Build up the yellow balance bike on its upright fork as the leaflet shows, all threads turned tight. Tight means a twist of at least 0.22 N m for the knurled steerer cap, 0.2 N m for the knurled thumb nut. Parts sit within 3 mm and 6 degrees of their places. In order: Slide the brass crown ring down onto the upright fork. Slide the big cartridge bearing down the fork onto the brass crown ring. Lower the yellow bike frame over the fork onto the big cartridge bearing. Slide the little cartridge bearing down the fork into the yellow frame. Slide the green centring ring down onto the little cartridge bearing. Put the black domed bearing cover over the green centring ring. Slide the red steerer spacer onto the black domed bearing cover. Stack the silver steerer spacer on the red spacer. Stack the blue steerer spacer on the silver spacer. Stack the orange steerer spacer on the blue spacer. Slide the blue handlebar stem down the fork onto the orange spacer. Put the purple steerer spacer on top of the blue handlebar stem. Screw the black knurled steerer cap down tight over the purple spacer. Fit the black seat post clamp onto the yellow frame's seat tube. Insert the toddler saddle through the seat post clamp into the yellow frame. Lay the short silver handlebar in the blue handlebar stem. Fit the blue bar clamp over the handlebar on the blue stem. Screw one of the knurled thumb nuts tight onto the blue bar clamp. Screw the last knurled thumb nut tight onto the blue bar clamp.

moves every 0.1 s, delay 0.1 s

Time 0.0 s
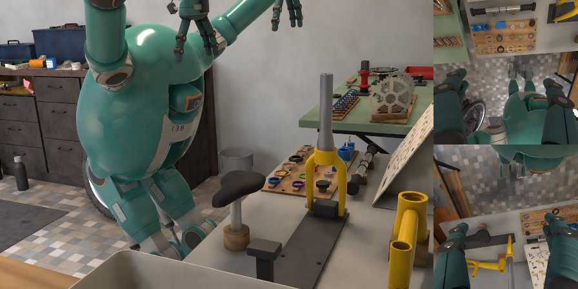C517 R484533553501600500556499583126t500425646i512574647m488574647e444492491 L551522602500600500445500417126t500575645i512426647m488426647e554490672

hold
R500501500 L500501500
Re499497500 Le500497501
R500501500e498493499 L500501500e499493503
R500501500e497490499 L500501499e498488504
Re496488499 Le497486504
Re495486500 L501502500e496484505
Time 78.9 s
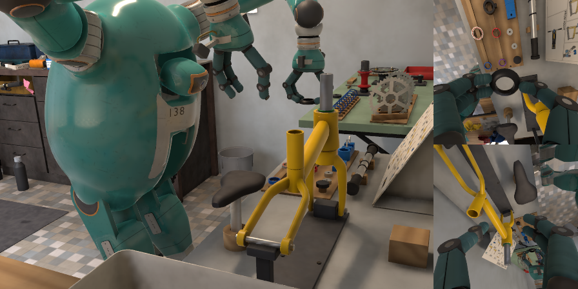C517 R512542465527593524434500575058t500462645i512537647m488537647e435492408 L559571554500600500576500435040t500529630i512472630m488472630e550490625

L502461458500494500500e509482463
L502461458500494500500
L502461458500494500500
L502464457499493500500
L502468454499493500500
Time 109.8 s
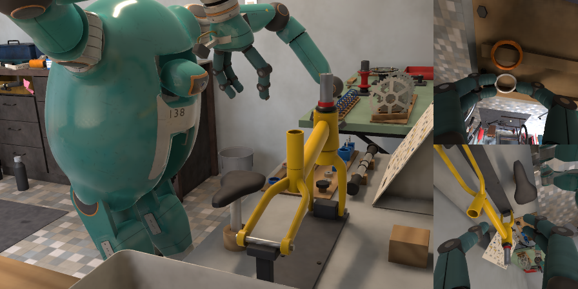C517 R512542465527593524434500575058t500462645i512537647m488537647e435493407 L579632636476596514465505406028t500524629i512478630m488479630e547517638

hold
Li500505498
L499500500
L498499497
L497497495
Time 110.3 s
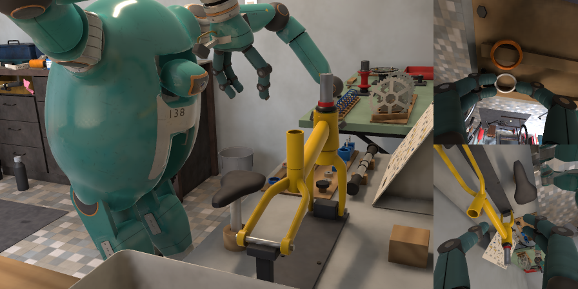C517 R512542465527593524434500575058t500462645i512537647m488537647e435493407 L578632636476596514465505406028t500524629i512478631m488479631e547517639

L496492492
L495488489
L495482487
L494476487
L494472483499502501500
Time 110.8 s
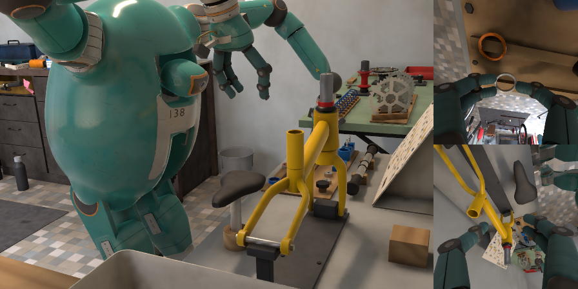C517 R512542465527593524434500575058t500462645i512537647m488537647e435493408 L576627631477596514465505406028t500524629i512478631m488479631e545513640

L494471479499505501500
L495470473499509500500e495484502
L496470467498512499500e497485500
L497470464497513499500
L496470463497513499500
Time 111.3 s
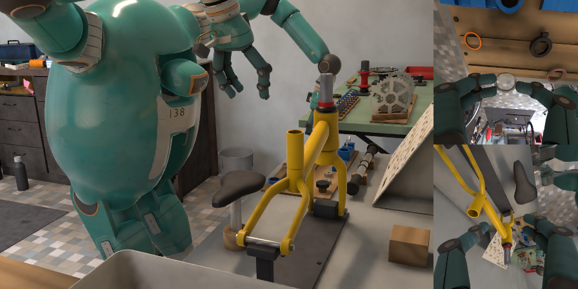C517 R512542465527593524434500575058t500462645i512537647m488537647e435493408 L573611618479597515454503411028t500524629i512478631m488479631e541504643

L496469463497514499500
L496470464498514500500
L497470463498514500500
L497470463497514499500
L497470463497514499500
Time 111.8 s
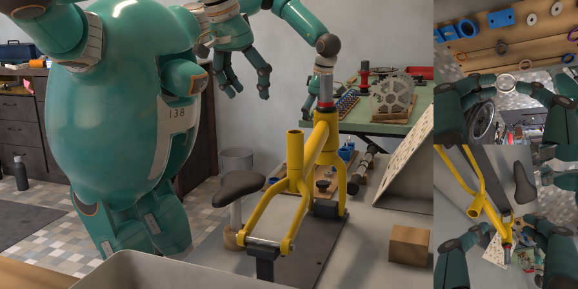C517 R512542465527593524434500575058t500462645i512537647m488537647e435493407 L570594598484598515433500426028t500524629i512478631m488479631e541499641

L496470464498514500500
L496470463498514500500e511490485
L497470463497514499500e510489484
L497470463497514499500e510489483
L497470464497513499500
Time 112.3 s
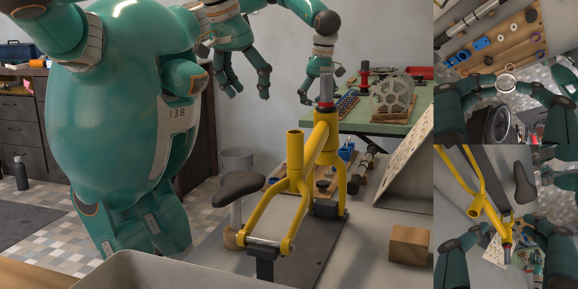C517 R512542465527593524434500575058t500462645i512537647m488537647e435493408 L568577577490599513415498447028t500524629i512478631m488479631e546495634

L497470464498513499500
L497471463498514499500
L497471463497514499500
L496470464497514500500
L496470464498514499500
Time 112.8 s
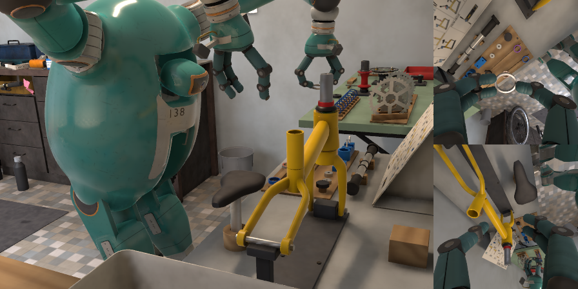C517 R512542465527593524434500575058t500462645i512537647m488537647e435493408 L565561557495599510404498471028t500524629i512478631m488479631e551490622

L497470464498513499500
L497470463497514499500e506487472
L497471463497514499500e504485470
L497471463497514499500
L497473462497514499500
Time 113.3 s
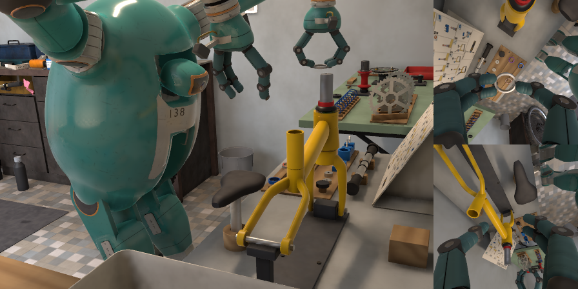C517 R512542465527593524434500575058t500462645i512537647m488537647e435493408 L563544537499600507400499497028t500524629i512478631m488479631e554483607

L497481459497514499500
L496490456497515500500
L496502455498515501500
L497510458498513501500e504506462
L498516470498509500500e502505475
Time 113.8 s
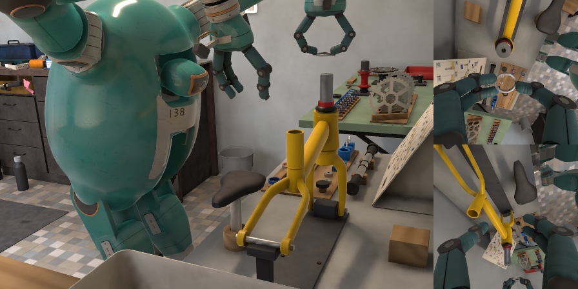C517 R512542465527593524434500575058t500462645i512537647m488537647e435493408 L560536513500600502403499525028t500524629i512478631m488479631e556481587

L499516483498505500500
L499510494
L500503499499501500500
L500500500
hold
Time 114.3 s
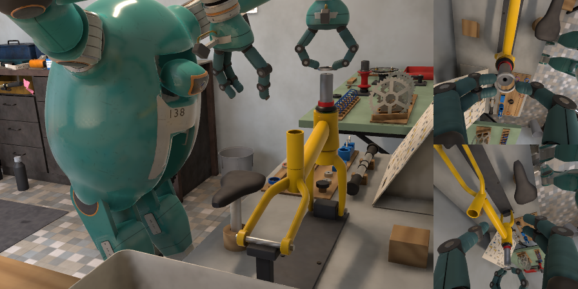C517 R512542465527593524434500575058t500462645i512537647m488537647e435493408 L559542504499600500406499534028t500524629i512478631m488479631e557484579

hold
L501503500
L501506500
L501508500
L500510500
